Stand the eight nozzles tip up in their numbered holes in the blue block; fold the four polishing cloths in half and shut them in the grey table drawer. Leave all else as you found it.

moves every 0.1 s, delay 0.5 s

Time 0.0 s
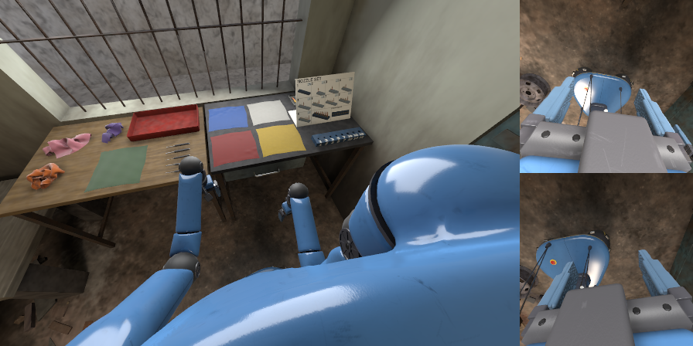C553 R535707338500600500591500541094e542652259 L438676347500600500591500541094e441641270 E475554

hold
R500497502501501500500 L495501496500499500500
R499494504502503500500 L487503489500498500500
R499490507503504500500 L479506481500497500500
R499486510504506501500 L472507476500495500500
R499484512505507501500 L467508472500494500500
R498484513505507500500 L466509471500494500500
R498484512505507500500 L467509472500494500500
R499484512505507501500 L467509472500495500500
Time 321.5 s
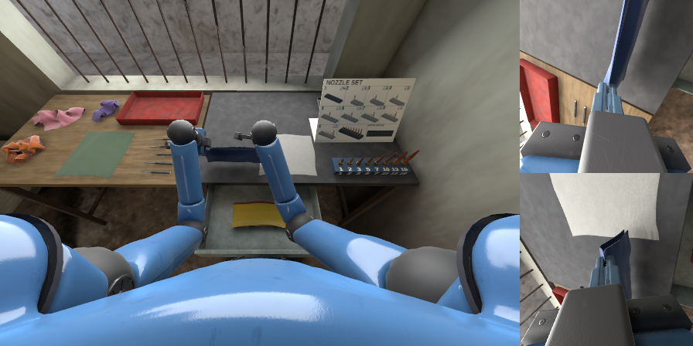C557 R501643375500587549500549413002e530639290 L442642375501587549499549413003e442644287 E500558

R518500484501500500500 L517501483501500500500
R518500483501500500500 L517500483502500500500
R518501483502500500500 L518501483
R517501483 L517501483501500500500
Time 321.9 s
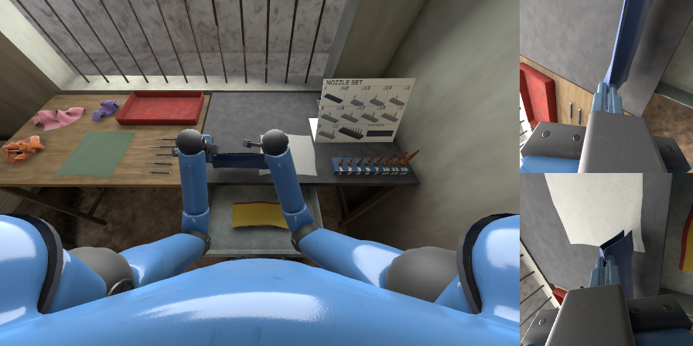C557 R509643367500586551500551414002e534643283 L449643368501586551500551414003e445646280 E500558

R517501483501501500500 L517500484501500500500
R518501484501501499500 L517501484501500500500
R517502484501500499500 L516503484501500500500
R514506485 L514506485
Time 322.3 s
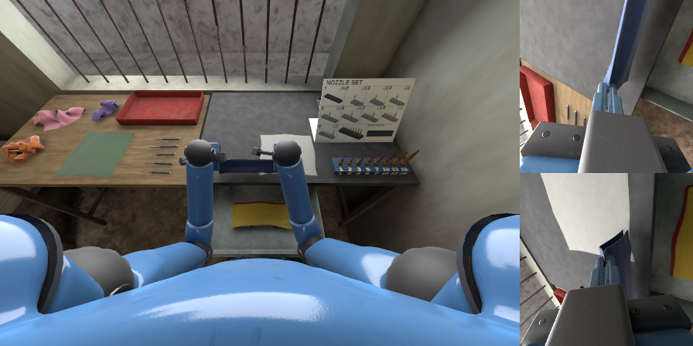C557 R517644360500585553500553415002e539647275 L457643360501585553499553415003e447648273 E500558

R511509487 L511509487
R508513489499500500500 L508513488499500500500
R505517490498500500500 L505517490497500500500
R503521491497500500500 L502521492496500500500
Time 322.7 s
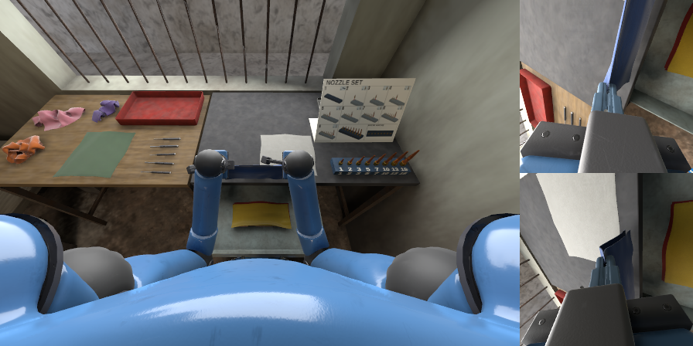C557 R524644353500584554500554416002e544649267 L464644354501584554499554416003e448650267 E500558

R501523492496500500500 L500523492496500500500
R500524493496500500500 L500524492497500500500
R500524493496500500500 L500524493497500500500
R500524492496500500500 L500524493496500500500
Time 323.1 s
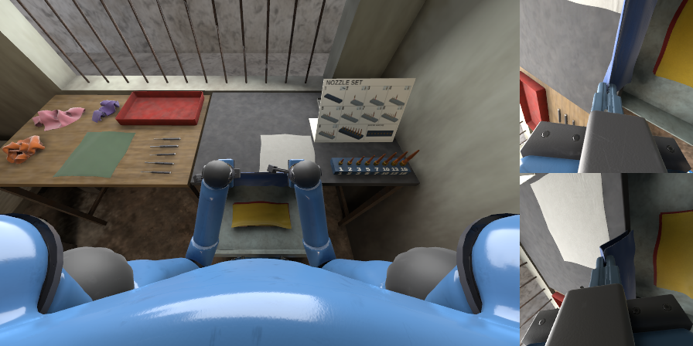C557 R529649347500584554500554416002e547651258 L469649347501585553500553415003e447651260 E500558

R500522493496500500500 L499522493496500500500
R500517494 L499517494497500500500
R501511496498500500500 L500512496
R501506498 L500505498499500500500
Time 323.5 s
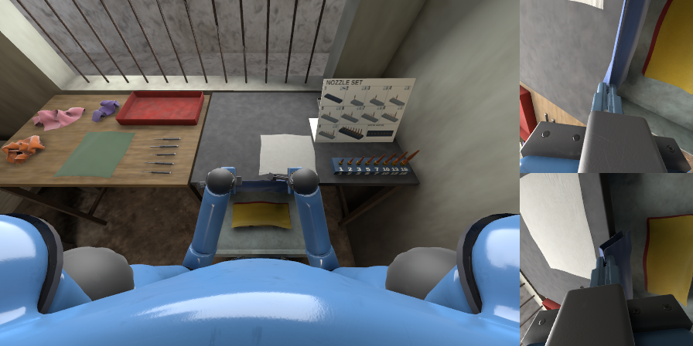C557 R529659343500587549500549413002e550651252 L470659344501587548500549413003e444651254 E500558

hold
hold
L500500500
hold
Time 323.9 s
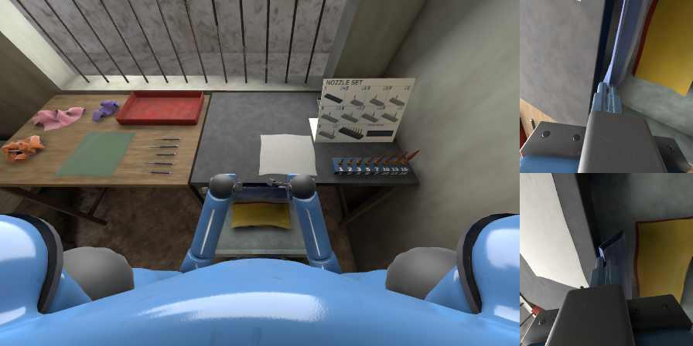C557 R529668341500590544500544410002e551652247 L469668341501590544500544410003e443652249 E500558

hold
hold
hold
hold
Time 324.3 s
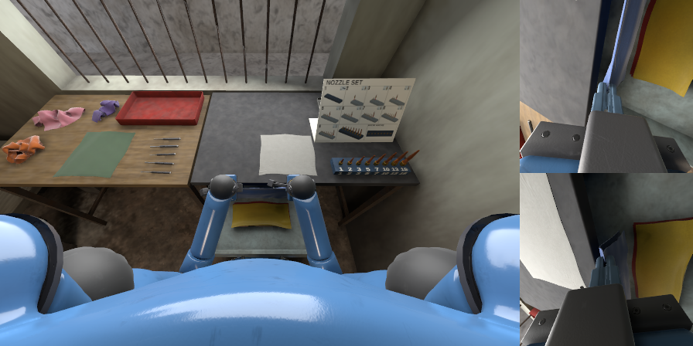C557 R529669340500590544500544410002e551651246 L470669341501590543500543410003e442652249 E500558

hold
hold
R500503499 L500503499500500501500
R500507498499501499500 L500507499499500501500
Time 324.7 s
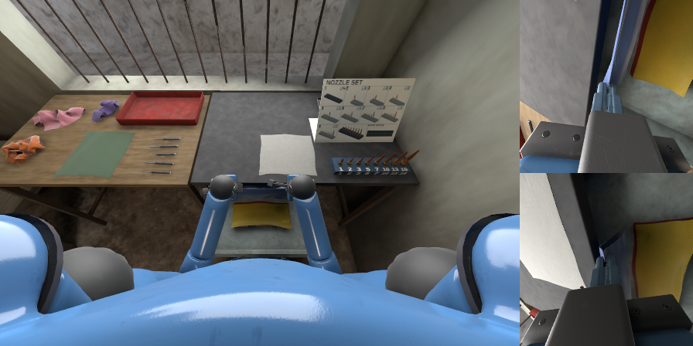C557 R529669340500590544500544410002e551652247 L470669341501590543500543410003e442652249 E500558

R500511497 L499512498
R500514496499501500500 L499514496499500500500
R500514494498500500500 L500514494499500500500
R500512492 L500513493499500500500
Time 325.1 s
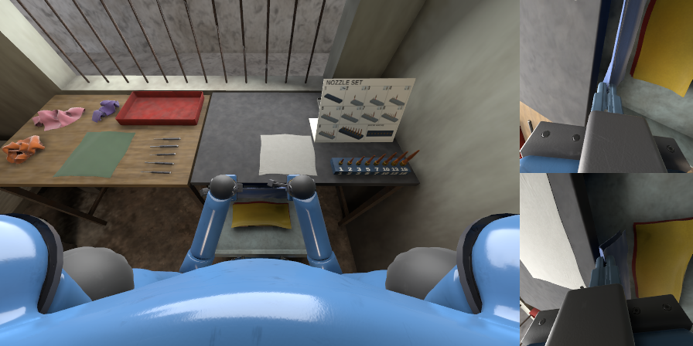C557 R529669340500590544500544410002e551652247 L470669341501590543499543410003e442652249 E500558

R500511490 L500511491499500500500
R500510489 L500510489
R500510488 L500509488
R500509488 L500509487
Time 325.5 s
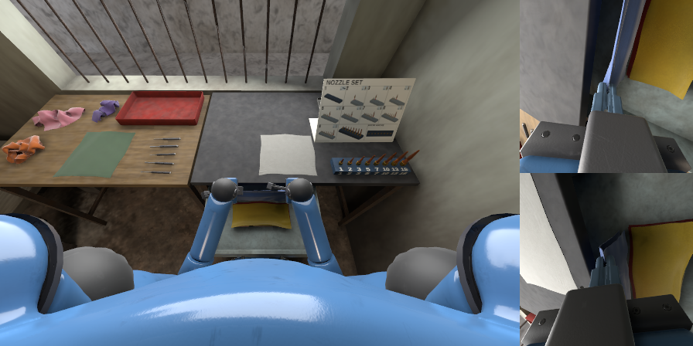C557 R529675339501591542499542409002e552651244 L470674339500591542499542409003e441651247 E500558

R500509487 L500509487
R500509487 L500509487
R500509488 L500509487
R500509488 L500509488
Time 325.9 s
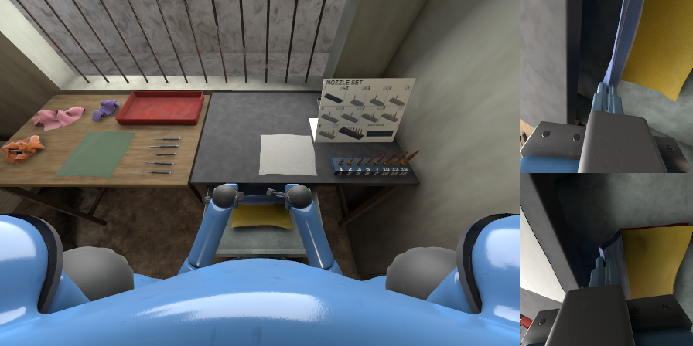C557 R529679334501591541500541409002e554651239 L469679335500591541499541409003e439651242 E500558

R500509488 L499510488
R500510488 L500510488
R500510488 L500511488
R501511488 L500511489
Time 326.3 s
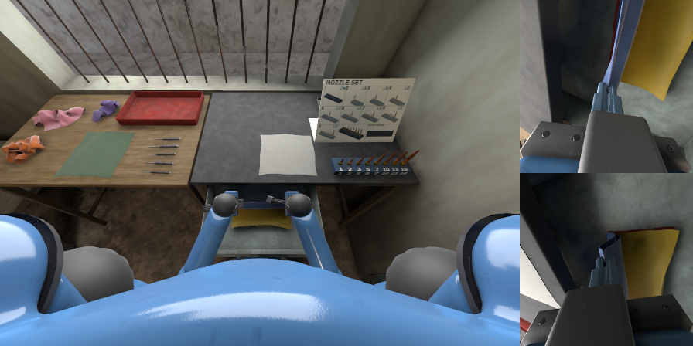C557 R529683330501591541499541409002e557650233 L469683330500591541499541409003e436650236 E500558

R501511489 L500511489
R500511490 L500510489
R500511490 L500511490
R500511489 L500512490
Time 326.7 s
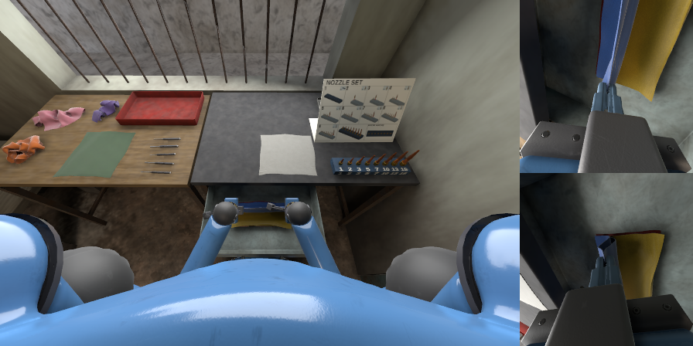C557 R529687324501591541500541409002e560649228 L469687325500591541499541409003e433649231 E500558

R500512490 L500512490
R500512490 L500511490
R500512490 L500512490
R500511490 L500512490
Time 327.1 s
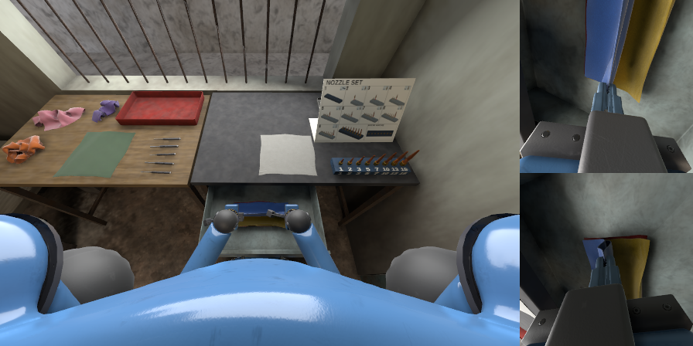C557 R529692319501591541500541409002e563647223 L469692320500591541499541409003e429648227 E500558

R500508492 L500508492
R500506495500500500524 L500505495500500500524
L499503498
hold
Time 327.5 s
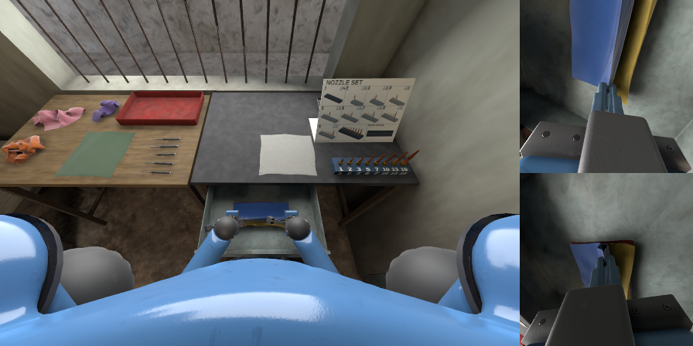C557 R529698314501591541499541409002e566645220 L469698315500591541499541409003e426646224 E500558

L500500500
hold
hold
R500500499499501500500 L500500499499500500500
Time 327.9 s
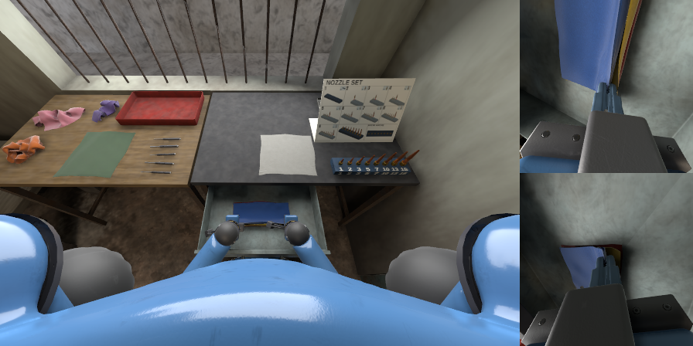C557 R529702311501591541500541409002e568644218 L469702312500591541499541409003e423645223 E500558

R499500498496501500500 L502500497496500500500
R497500495493500500500 L504500496493500500500
R494500493489499500500 L505500493489500500500
R493501491486500500500 L506501491486500500500
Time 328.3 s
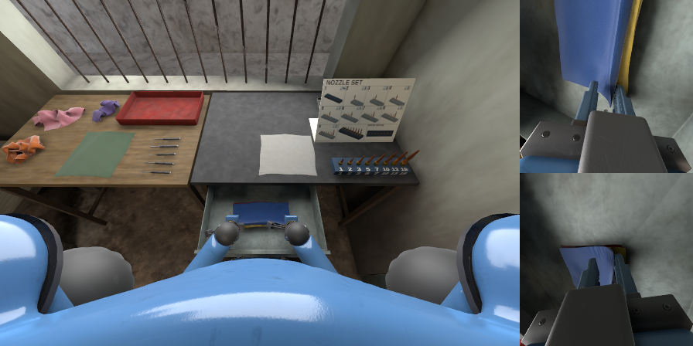C557 R529702311501591541500541409026e569644218 L469702312500591541499541409027e423645222 E500558

R493502490485500500500 L507502490485500500500
R494502490485500500500 L507502490485500500500
R494502491487500500500 L506502491487500500500
R495502492489500500500 L505502492489500500500
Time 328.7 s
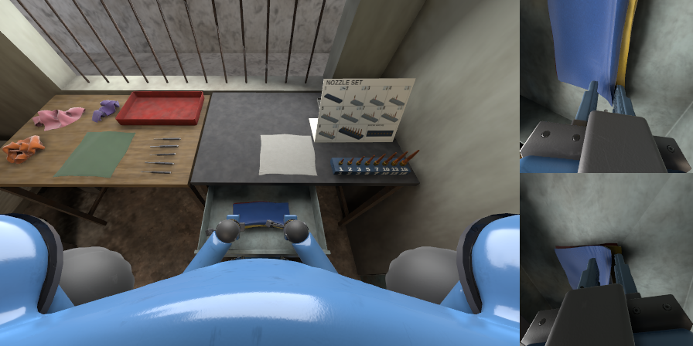C557 R528702310501594534499534406026e567645220 L470702310500594534499534406027e425646224 E500558

R496502494491500500500 L504501494491500500500
R497501496493500500500 L503501496494500500500
L501501498497500500500
hold
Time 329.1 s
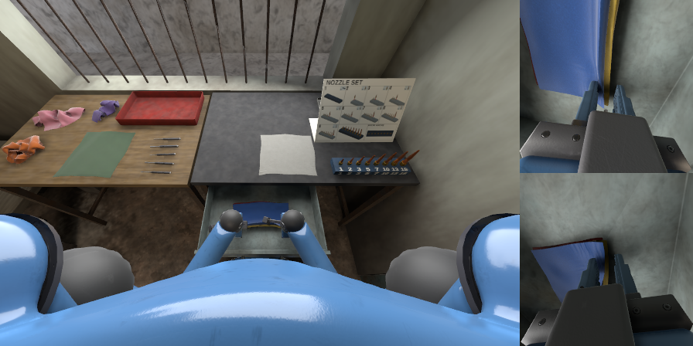C557 R525703306501599513499513401026e562648227 L473703306500599512499512401027e430649230 E500558

hold
hold
hold
hold
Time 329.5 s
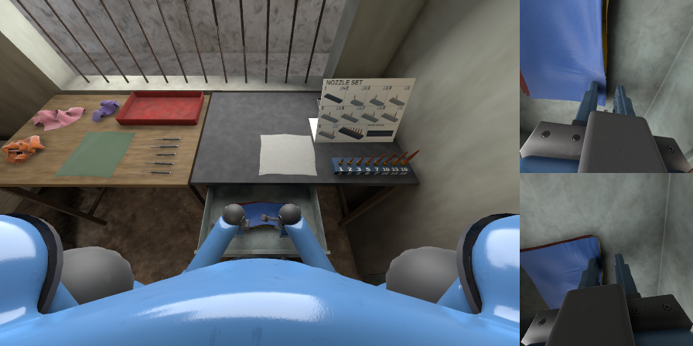C557 R523703303501600501499501400026e559649232 L475703304500600501499501400027e434650235 E500558

L501499499
hold
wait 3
R500501500 L500501500
R500503500 L500503500
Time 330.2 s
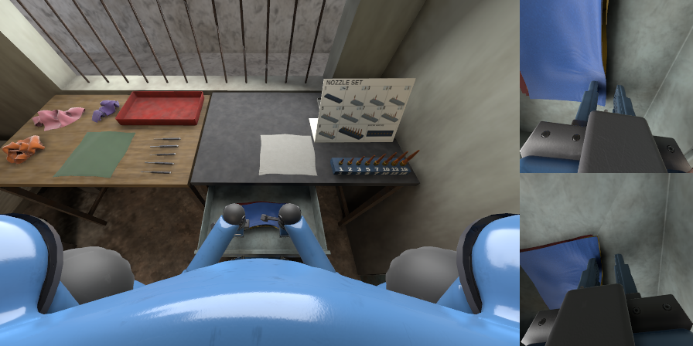C557 R523703303501600500499500400026e559650232 L475703304500600501499501400027e434650235 E500558

R500503500 L500504500
L499503500
R500500500 L499502500
L500502500
R500501500 L500502500
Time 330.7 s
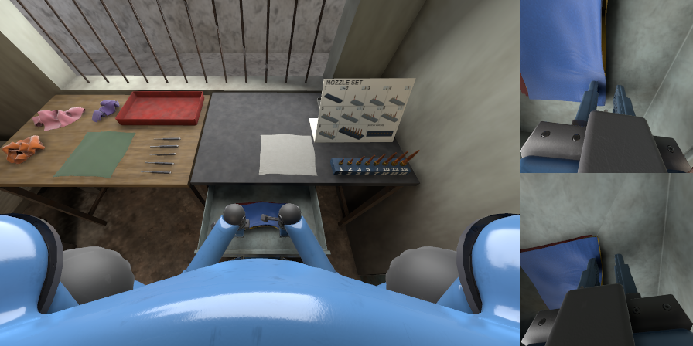C557 R523704303501600500499500400026e559649232 L475704304500600501499501400027e434650235 E500558

L500502500
R500500499 L500502500
R500500498 L500502499
R501500497 L499501498
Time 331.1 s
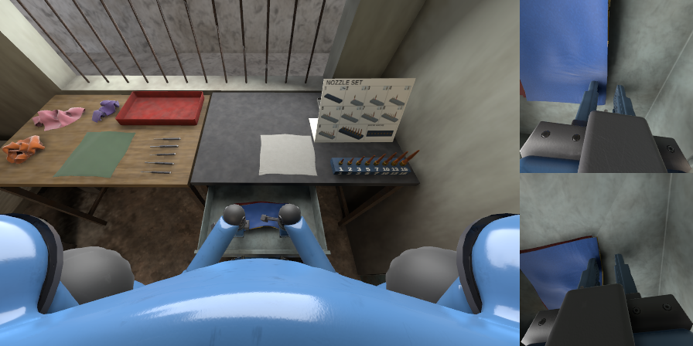C557 R523705303501600500499500400026e559649232 L475705304500600501499501400027e434650235 E500558

R502500496 L499501498
R502500495 L499501498
R501501495 L499502498
R501501496 L499502498
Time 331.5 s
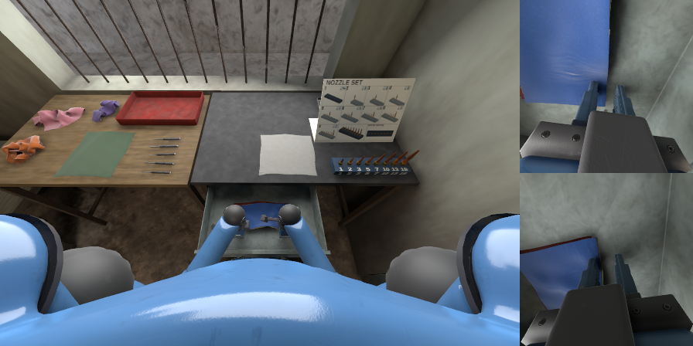C557 R523705303501600500499500400026e559649232 L475706304500600501499501400027e434650235 E500558

R501500497 L499502498
R501500498 L499502498499500500500
R500500499
hold
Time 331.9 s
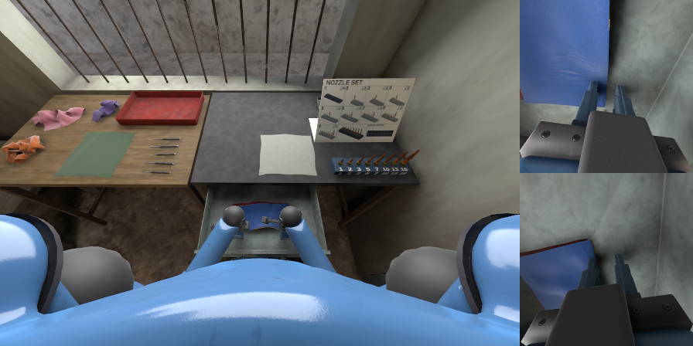C557 R524705301501600501499501400026e560649230 L474706303500600501499501400027e433650234 E500558

hold
R500492500 L499495499
R500483501500500500523 L499486500500500500523
R500476504501500500500 L500477503501500500500
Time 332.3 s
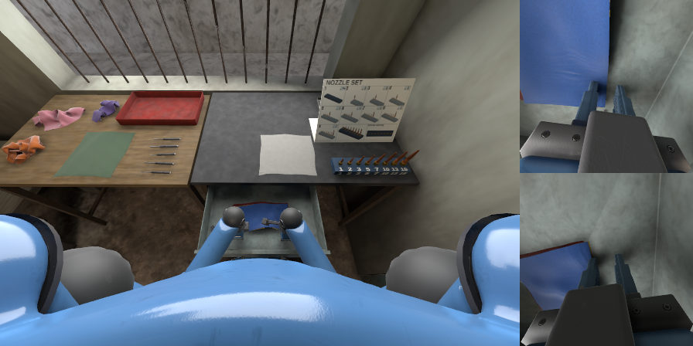C557 R524705300501600501499501400026e561649229 L474707302500600501499501400027e433650234 E500558

R501472507503500500500 L501471506502500500500
R502471512507500500500 L502470511506500500500
R503472517510500500500 L503472515510500500500
R504473520511500500500 L503472518511500500500
R504474522512500500500 L503472519512500500500
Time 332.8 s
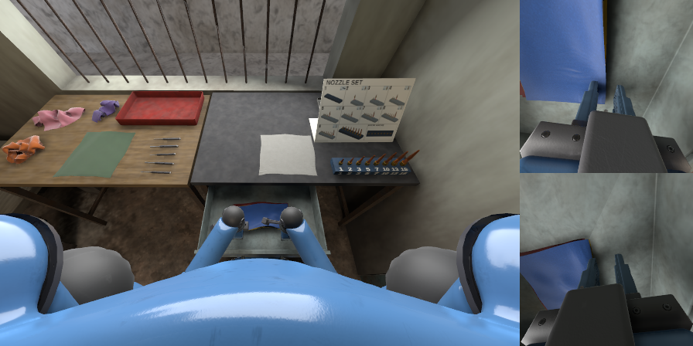C557 R524703300501600500499500400026e561649229 L474705302500600501499501400027e433649234 E500558

R504474522512500500500 L503472519512500500500
R504474522512500500500 L504473519512500500500
R506478524509500500500 L505477521509500500500
R508481525506500500500 L506480523506500500500
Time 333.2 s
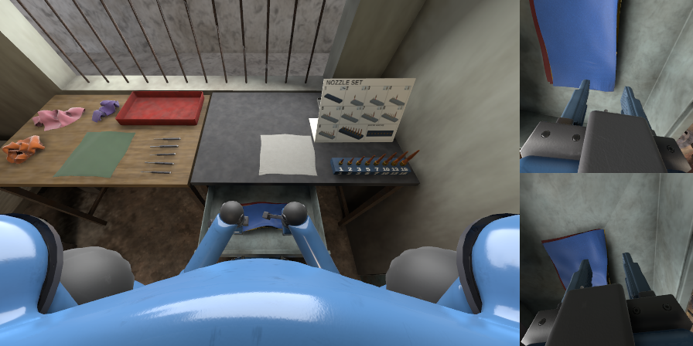C557 R525689305500599510499510401049e560649230 L475691307500600510499510400050e433650235 E500558

R511485526 L508484526
R512488527 L510488528
R513490528 L510489528
R513490528499500500500 L510489528
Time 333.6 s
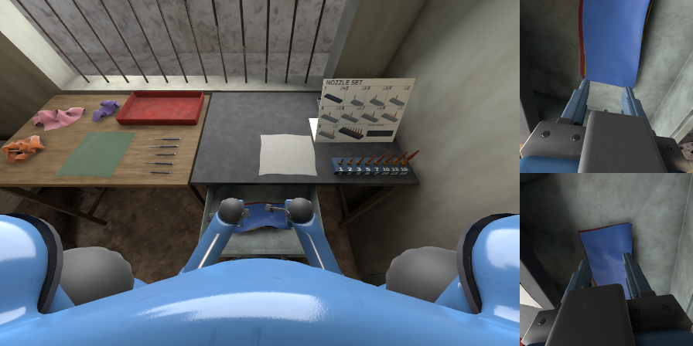C557 R527678315500596528499528404049e559649231 L476679315500596528499528404050e434650237 E500558

R513489527 L510489528499500500500
R513489527 L510489528
R512489527 L510489528
R512489527499500500500 L511489527499500500500
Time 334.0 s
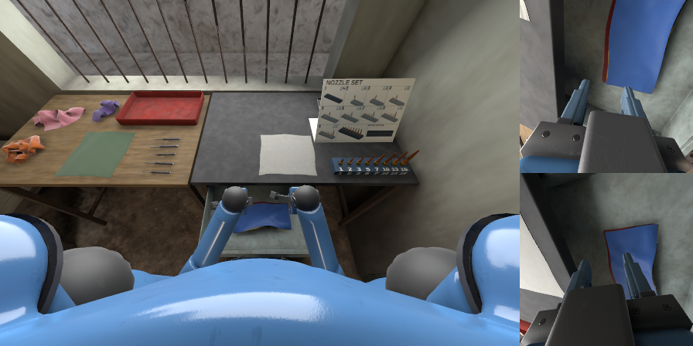C557 R532670326500594533499533406049e554651239 L480671326500595533499533405050e441651247 E500558

R513491527498500500500 L510491527
R513493528498500500500 L510493528498500500500
R513496528497500500500 L510496528497500500500
R514499527496501500500 L511499528496501500500
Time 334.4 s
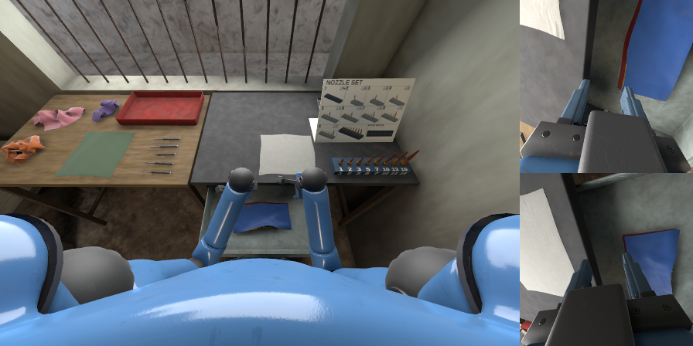C557 R538666339500595532499532405049e550651252 L484667339500595532499532405050e449651261 E500558

R514501527495501499500 L511501528495501500500
R513502528495500499500 L510502529495500500500
R513503528495500500500 L510502528495500500500
R513503527494501500500 L511502528494500500500
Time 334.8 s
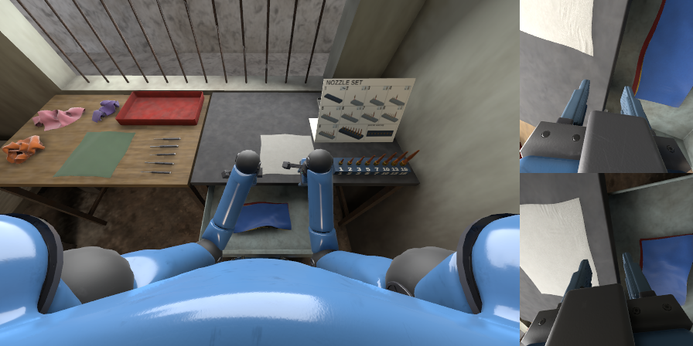C557 R543662349500595530499530405049e549650267 L488663350500595530499530405050e456647274 E500558

R513502527494501500500 L511502528494500499500
R513502527495500500500 L510502528495500499500
R514502527495500500500 L510502528495501500500
R513502527495500500500 L510502528495501500500
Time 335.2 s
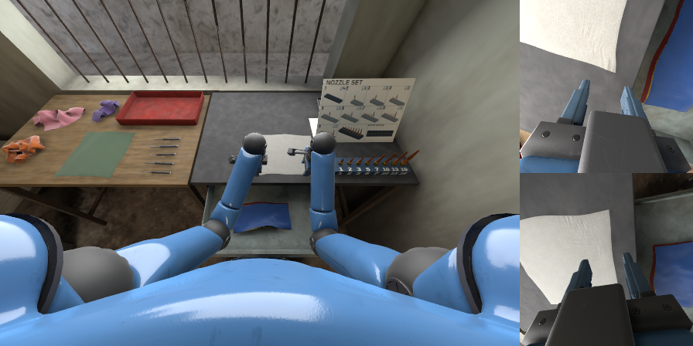C557 R550662363500597522499522403049e550646281 L494663364500598522498522402050e462641287 E500558

R512504527495500500500 L510504528495500500500
R511507526495501500500 L508508526495500500500
R508512524495500500500 L506513524495500500500
R505516520495500500500 L504516521496500500500
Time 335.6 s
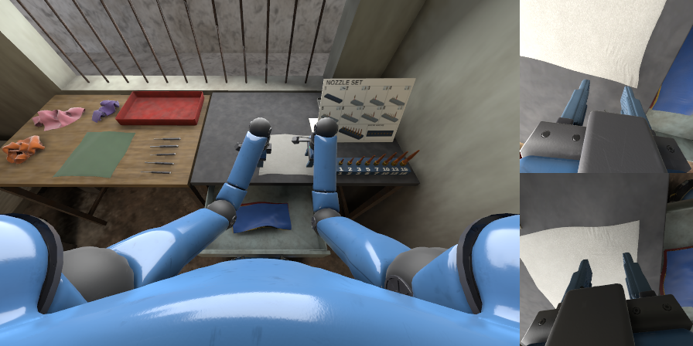C557 R555664374500599514498514401049e552639295 L498664375500599514498514401050e466632300 E500558

R502516512 L502515512497500500500
R501513505 L500513503
R500507500 L499508499
hold
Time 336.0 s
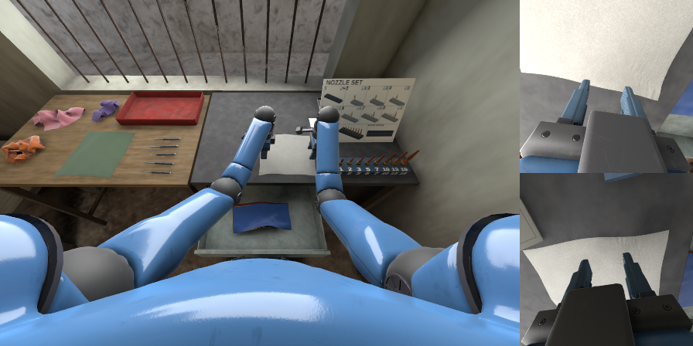C557 R561666387500600504497504400049e555630308 L503667389500600504498504400050e471619314 E500558

hold
hold
hold
hold
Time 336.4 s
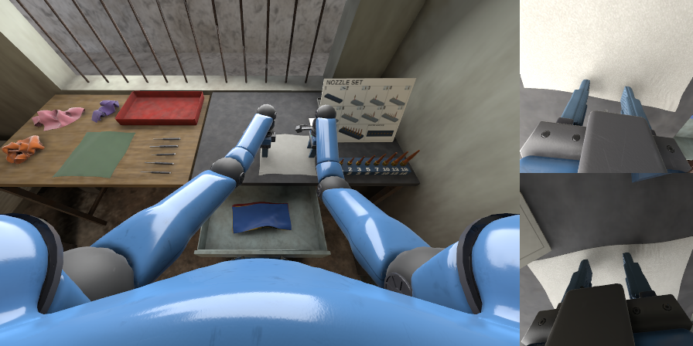C557 R563673393500600499497499400049e556623314 L504673394499600499498499400050e473607321 E500558

R500501500 L501501500
R500503500 L501503500501500499500
R500504500 L501505500
R500503500 L500506500
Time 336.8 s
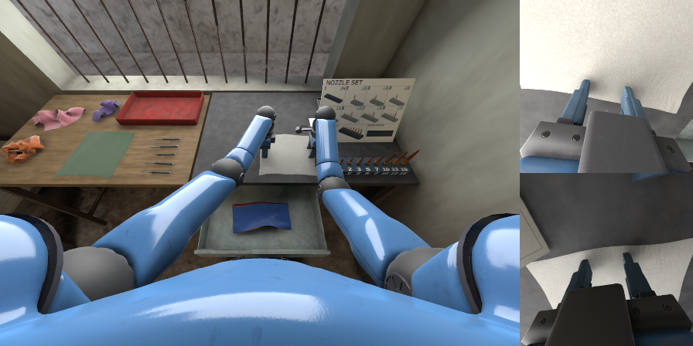C557 R563673393500600500497500400049e556624314 L504674395499600499498499400050e473608322 E500558

R500502500 L500506500
R500502500
R500503500 L500505500
R500503500
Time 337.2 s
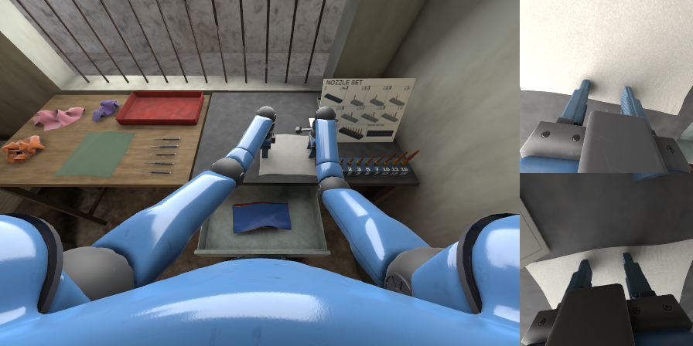C557 R563674393500600500497500400049e556624314 L504675395500600500498500400050e473608321 E500558

R500504500
L500504500
R500503500499499500494 L501504500500500500493
hold
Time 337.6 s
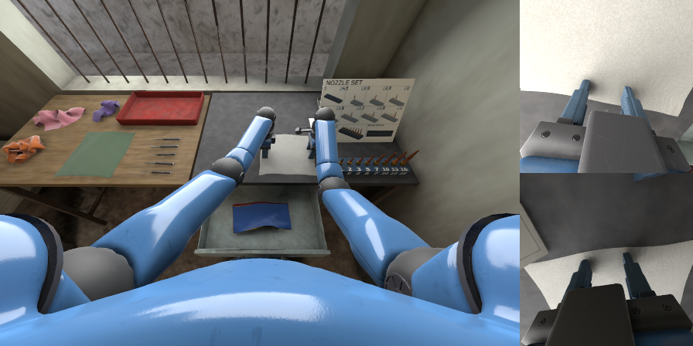C557 R563675394500600500497500400049e556624315 L504675395500600500498500400050e473607322 E500558

R500504500500500500500 L500505500
L500505500500501500504
hold
L501504501
R500504500499500500493 L500504501500500500494
L500505501
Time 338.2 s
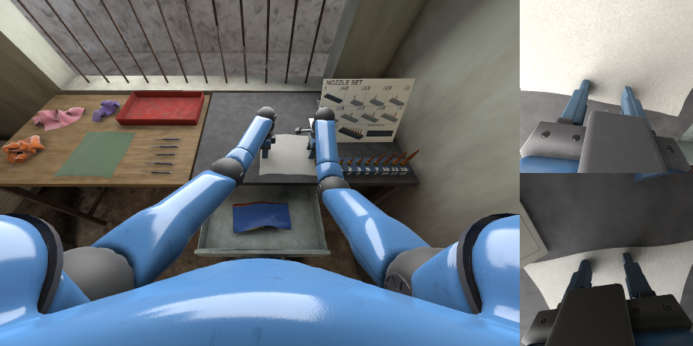C557 R563675394500600500498500400044e556624315 L505675395500600500498500400050e474608322 E500558

L500505501500500500493
L500505501500500500504
hold
hold
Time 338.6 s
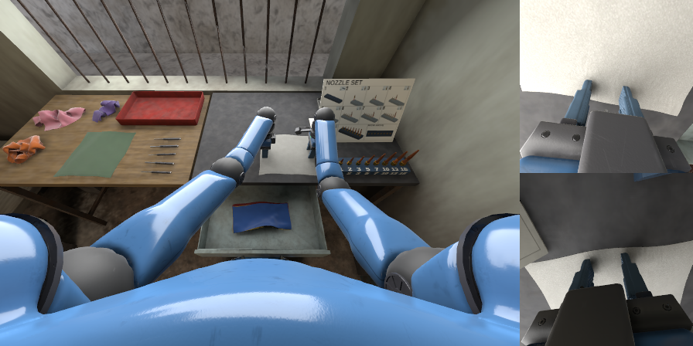C557 R563675394500600500498500400038e556624315 L505675395500600500497500400044e474607322 E500558

R500504500500500500494 L500504501500500499493
hold
R500504501499500501494 L500505501500500500500
hold
R500504500500500500500
hold
